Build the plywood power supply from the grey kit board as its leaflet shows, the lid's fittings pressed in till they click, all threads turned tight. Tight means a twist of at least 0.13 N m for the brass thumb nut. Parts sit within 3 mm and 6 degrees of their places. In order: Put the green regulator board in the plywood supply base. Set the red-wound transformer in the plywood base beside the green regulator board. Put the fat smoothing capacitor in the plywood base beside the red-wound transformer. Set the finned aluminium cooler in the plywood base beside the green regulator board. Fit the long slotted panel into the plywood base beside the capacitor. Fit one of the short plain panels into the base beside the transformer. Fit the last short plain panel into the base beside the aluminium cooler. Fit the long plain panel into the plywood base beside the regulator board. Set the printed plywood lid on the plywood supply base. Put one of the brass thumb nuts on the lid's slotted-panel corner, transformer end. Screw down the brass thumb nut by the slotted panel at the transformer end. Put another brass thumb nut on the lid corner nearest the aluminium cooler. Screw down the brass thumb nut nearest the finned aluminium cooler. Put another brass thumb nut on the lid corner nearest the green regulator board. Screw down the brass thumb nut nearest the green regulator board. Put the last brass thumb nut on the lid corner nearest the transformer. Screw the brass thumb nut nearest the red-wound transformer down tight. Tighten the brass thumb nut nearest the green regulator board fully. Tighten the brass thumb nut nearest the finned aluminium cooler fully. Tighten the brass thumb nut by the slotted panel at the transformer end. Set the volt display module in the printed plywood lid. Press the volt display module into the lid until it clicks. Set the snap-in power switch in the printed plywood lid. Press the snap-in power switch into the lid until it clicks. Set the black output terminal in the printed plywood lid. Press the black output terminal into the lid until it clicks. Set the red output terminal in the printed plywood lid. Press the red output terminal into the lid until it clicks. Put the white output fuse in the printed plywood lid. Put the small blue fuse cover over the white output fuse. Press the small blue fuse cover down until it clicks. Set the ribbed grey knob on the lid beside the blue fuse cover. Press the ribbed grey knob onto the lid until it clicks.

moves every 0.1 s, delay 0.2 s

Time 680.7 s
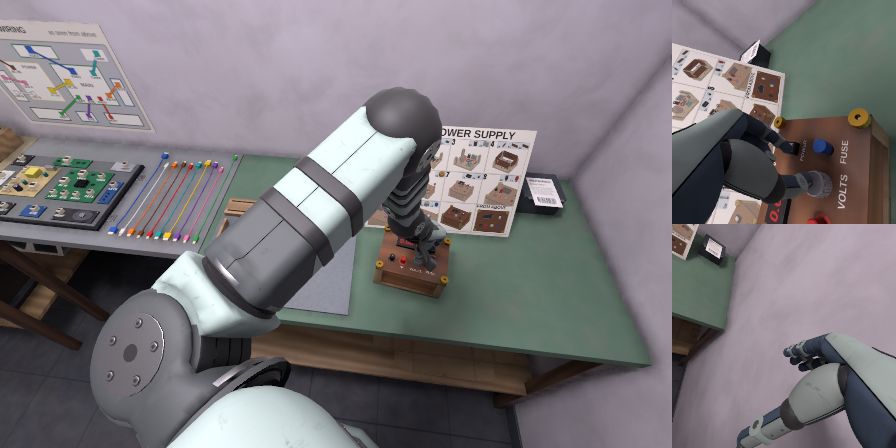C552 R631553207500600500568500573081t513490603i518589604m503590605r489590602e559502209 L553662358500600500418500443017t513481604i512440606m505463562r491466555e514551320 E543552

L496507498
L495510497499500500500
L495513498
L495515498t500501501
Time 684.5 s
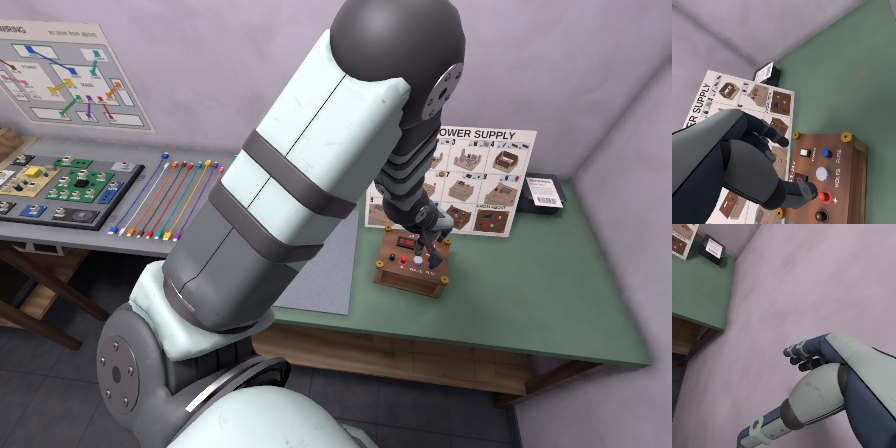C552 R631553207500600500568500573081t513490603i518589604m503590605r489590602e559502209 L547635344500600500418500443031t512491604i513431606m505463562r491466555e508525305 E543552

hold
hold
hold
hold
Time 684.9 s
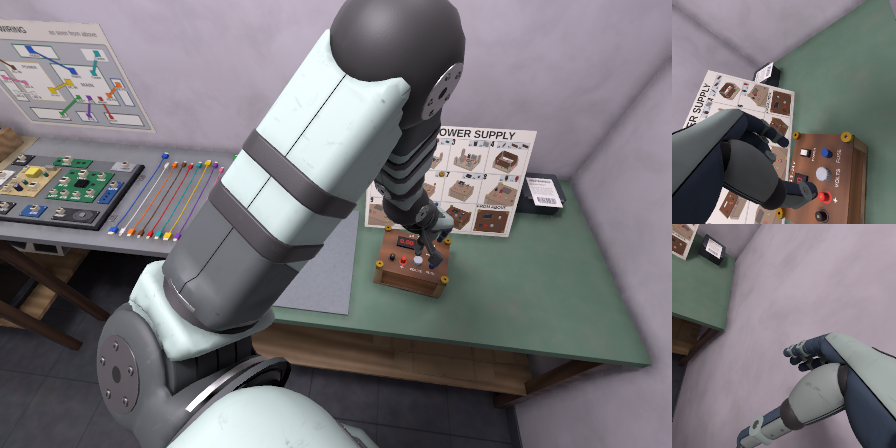C552 R631553207500600500568500573081t513490603i518589604m503590605r489590602e559502209 L547635344500600500418500443031t512491604i513431606m505463562r491466555e508525305 E543552

hold
hold
hold
hold
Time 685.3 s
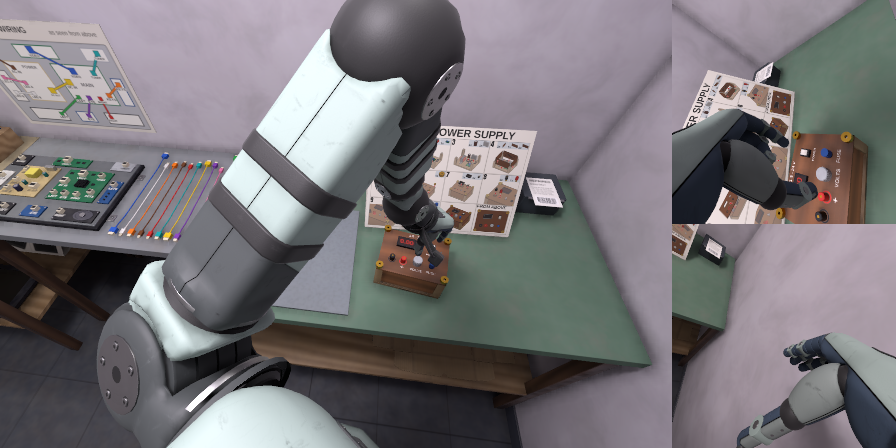C552 R631553207500600500568500573081t513490603i518589604m503590605r489590602e559502209 L547635344500600500418500443031t512491604i513431606m505463562r491466555e508525305 E543552

done
